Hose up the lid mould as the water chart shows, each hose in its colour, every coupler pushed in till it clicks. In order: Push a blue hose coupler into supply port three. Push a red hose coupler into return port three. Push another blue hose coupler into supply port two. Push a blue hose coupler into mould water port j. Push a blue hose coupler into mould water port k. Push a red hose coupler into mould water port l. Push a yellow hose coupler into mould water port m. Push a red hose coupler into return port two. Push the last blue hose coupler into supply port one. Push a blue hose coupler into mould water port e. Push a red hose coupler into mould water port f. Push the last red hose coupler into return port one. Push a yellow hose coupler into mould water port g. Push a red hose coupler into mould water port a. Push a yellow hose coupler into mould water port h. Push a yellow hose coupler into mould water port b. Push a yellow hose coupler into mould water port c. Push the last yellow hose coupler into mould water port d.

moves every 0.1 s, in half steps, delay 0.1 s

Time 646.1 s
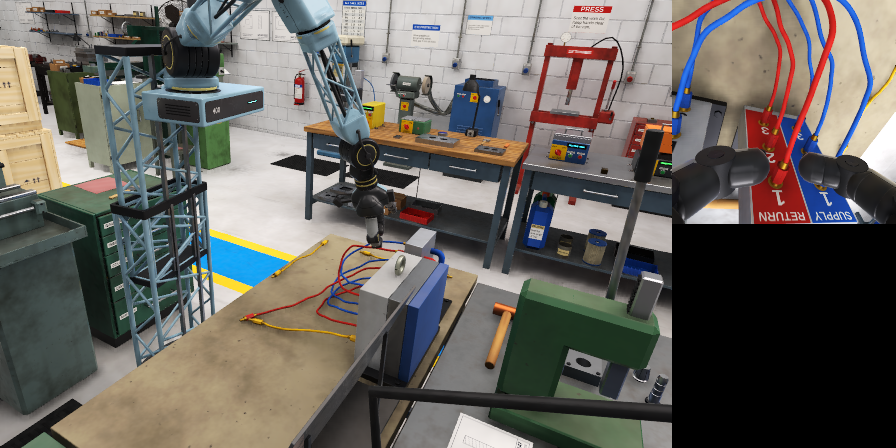C523 R542635533528595515516481597021t500477658i530624657m500521660r470625657e471468507

R461504481484468500500
R463504482484468500500
R465504484483468502500
R467504484483470502500
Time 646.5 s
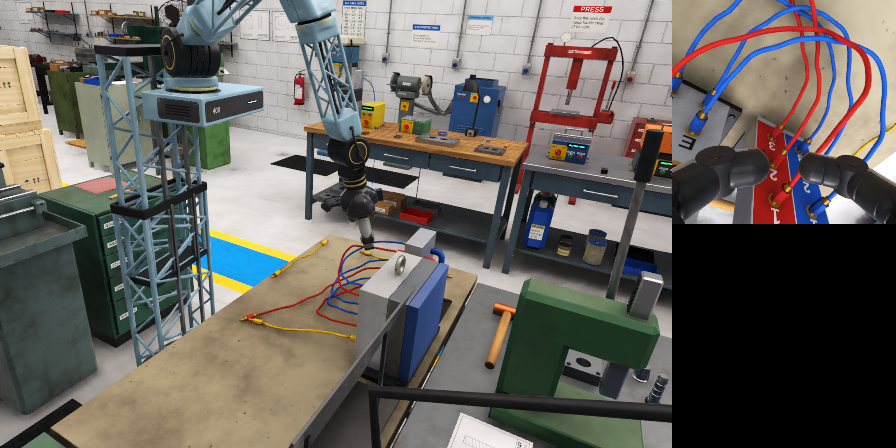C523 R534636529525596509491493599021t500477658i530624657m500521660r470625657e474462513

R467504484483470502500e557474582
R469504485483468504500e552482579
R466506480483466504500e552490579
R467504480485466505500e550494579
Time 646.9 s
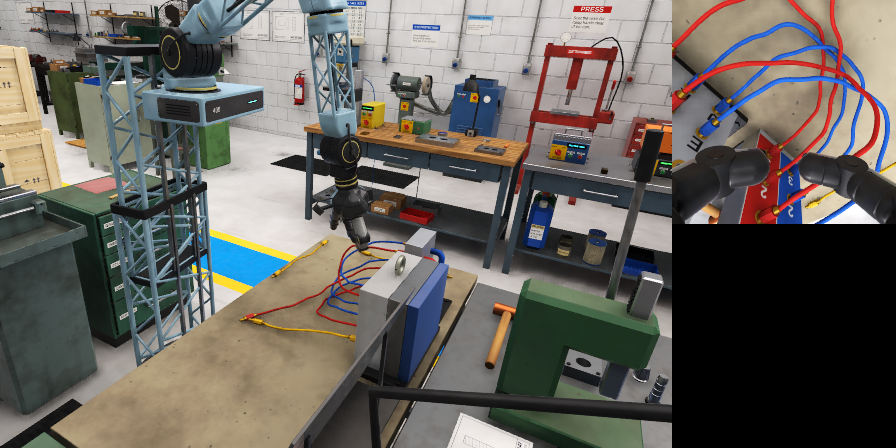C523 R526637525521598503467504594021t500477658i530624657m500521660r470625657e484457529

R469504483484468507500e549500576
R469506483484468507500e544504569
R469506483486466507500e535508555
R467506480488466510500e529510545
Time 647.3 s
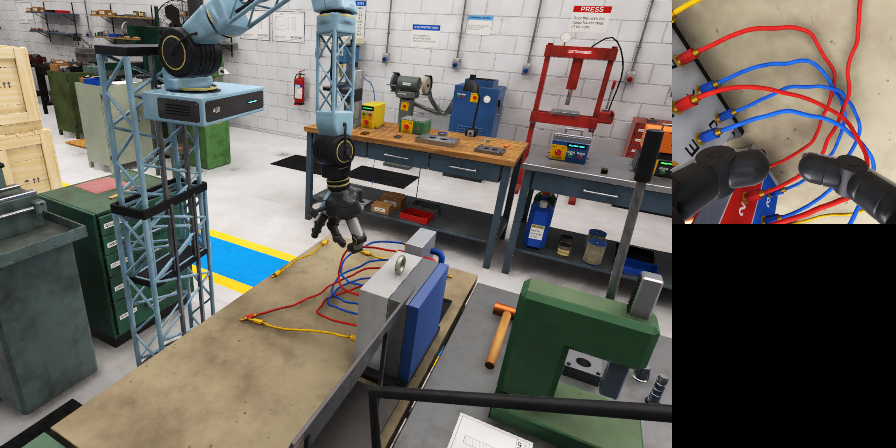C523 R520638521517598498444512582021t500477658i530624657m500521660r470625657e494457544

R467506482488468510500e524510538
R469506483490466508500e522512531
R469506483492466508500e519512527
R469506483492466510500e516512520
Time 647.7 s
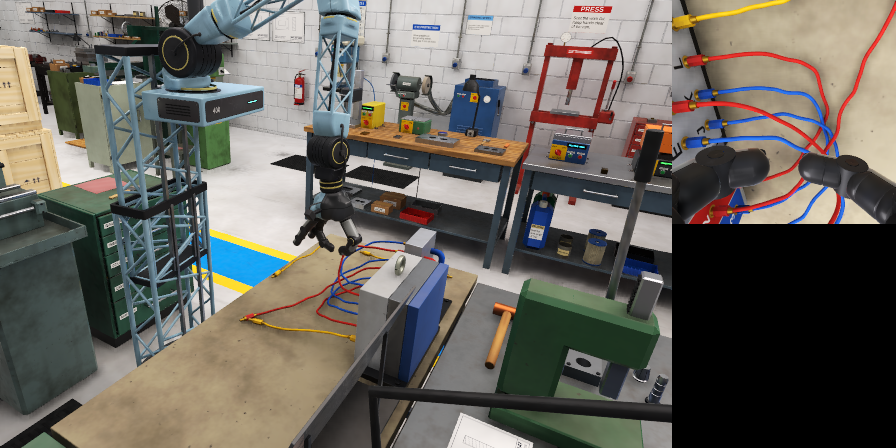C523 R513639517512599494423513563021t500477658i530624657m500521660r470625657e500459552

R469506483492466510500e511510513
R469508483493466511500e509512506
R469508483495466511500e508512502
R469506481497466512500e506512499
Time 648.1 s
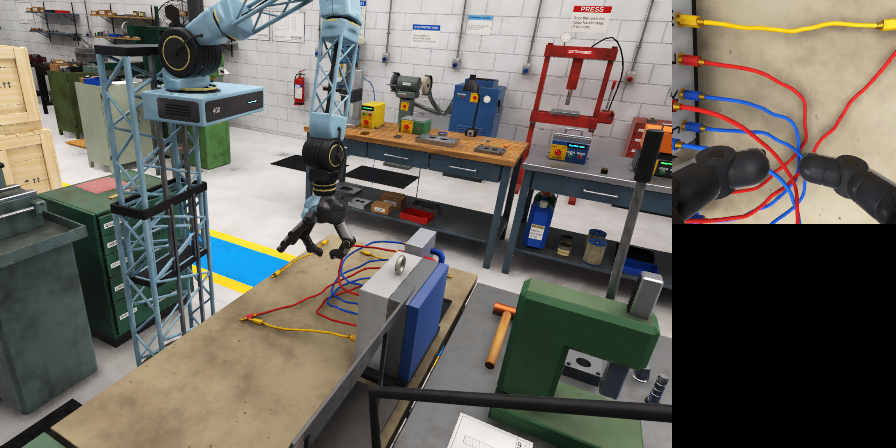C523 R506641513506599491409509540021t500477658i530624657m500521660r470625657e502462554

R469508483499466512500
R469508483499466512500
R469508483501466513500
R467508484503466513500
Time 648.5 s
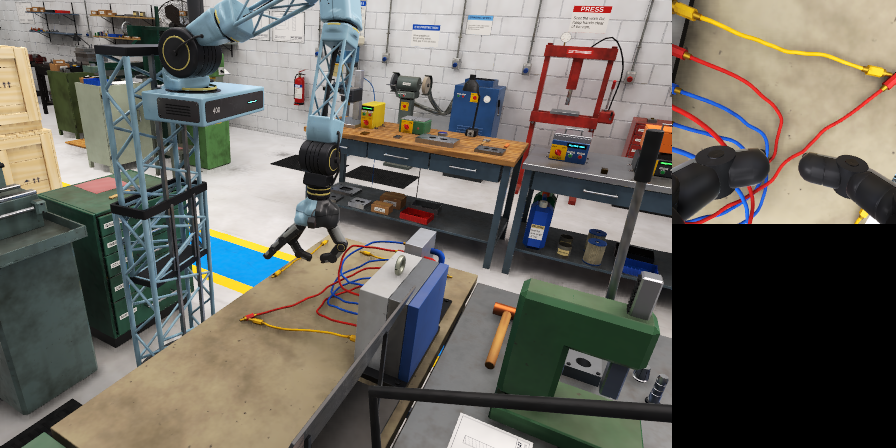C523 R499642509499600491401501514021t500477658i530624657m500521660r470625657e504465554

R467508482504466511500
R469508483506466512500
R467510480506468512500
R471510483508468512500
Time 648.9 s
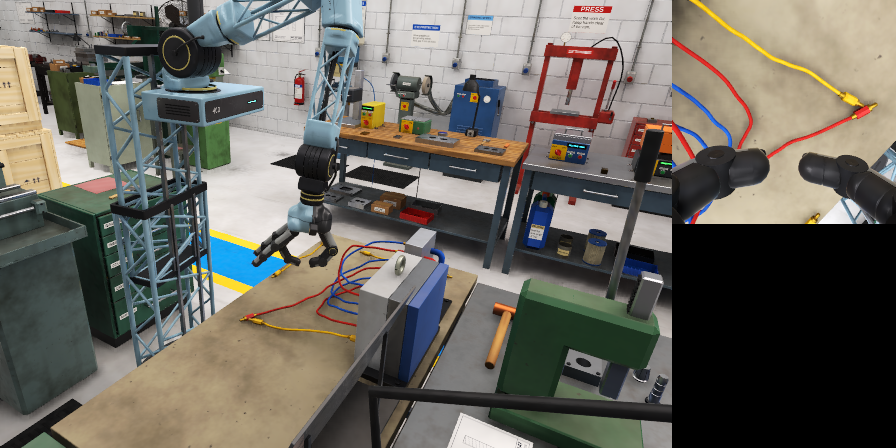C523 R492644505492599494401491488021t500477658i530624657m500521660r470625657e506469554

R469510483508466510500
R469512485510466510500
R467512482510468510500
R469512483512468511500
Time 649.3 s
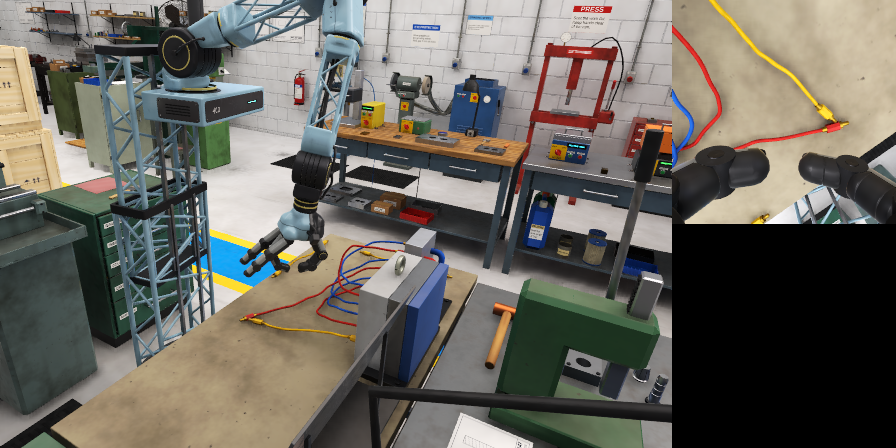C523 R485647501485599497409485462021t500477658i530624657m500521660r470625657e508474552

R469516483512468509500
R471518483513466507500
R469520483515466507500
R471524485514468509500
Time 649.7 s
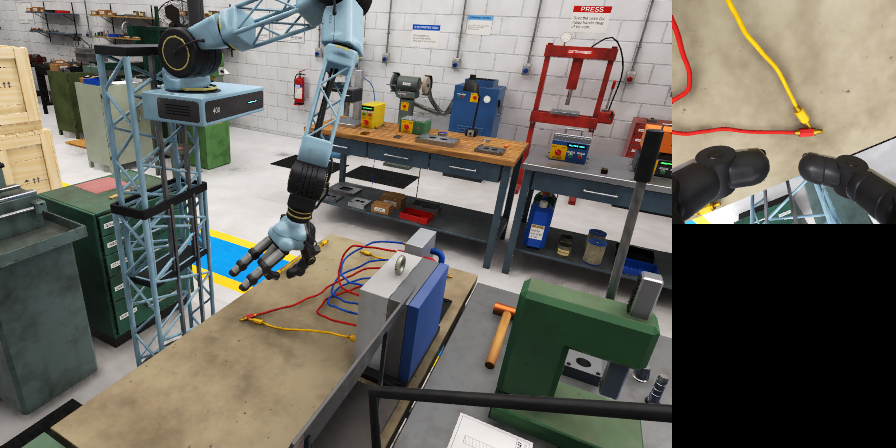C523 R478650498478598502423484439021t500477658i530624657m500521660r470625657e508480548

R476530487513468507500
R477536491515468507500
R481542492515468505500
R488548497515468505500
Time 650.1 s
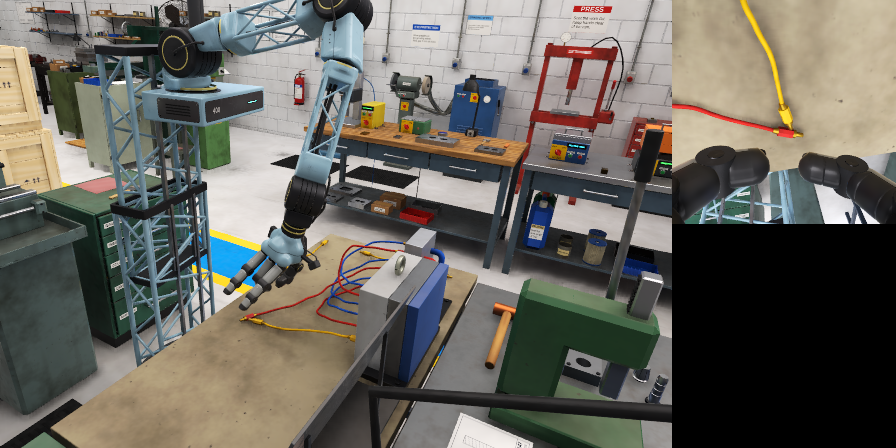C523 R473658495471596507441488420021t500477658i530624657m500521660r470625657e509488543

R493552503513472505500
R495552503512480503500
R496536501506488501500
hold
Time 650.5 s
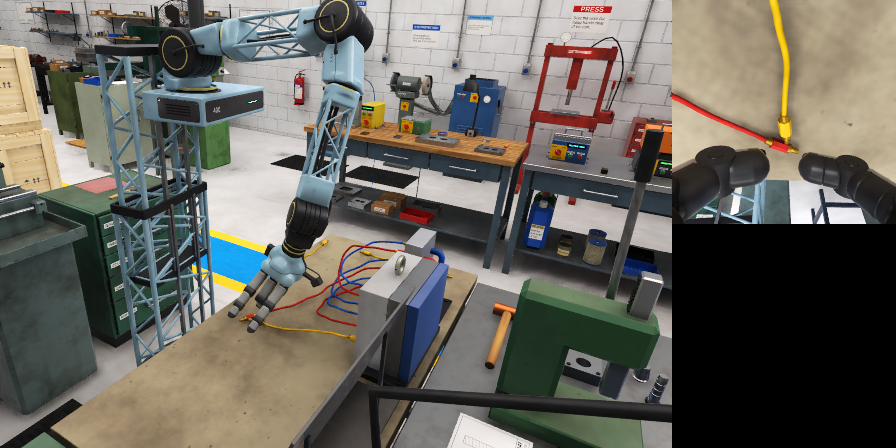C523 R471669495467594510458495410021t500477658i530624657m500521660r470625657e510500539

hold
hold
R493530503500492498500
R485560505500482498500
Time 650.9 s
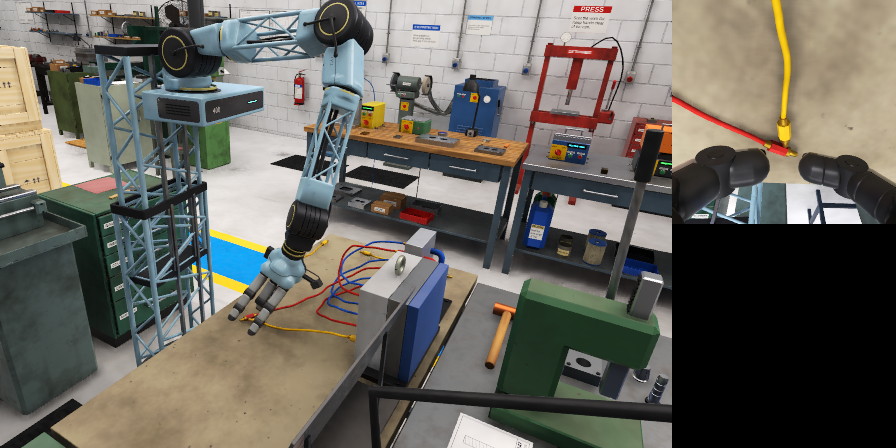C523 R471670495467594509459495409021t500477658i530624657m500521660r470625657e510501538

R484568507500480500500
R491560504500484500500
R497548503
R498536500
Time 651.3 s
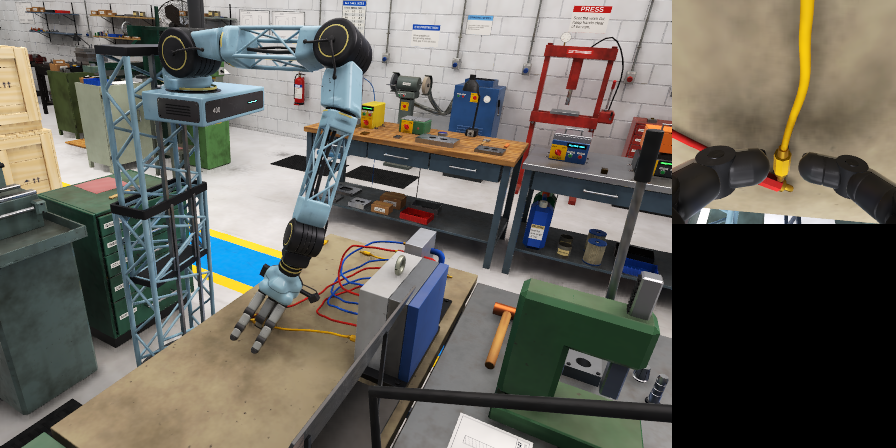C523 R468684497465594506471495404021t500477658i530624657m500521660r470625657e510512536

R498518498
R500504500
hold
hold
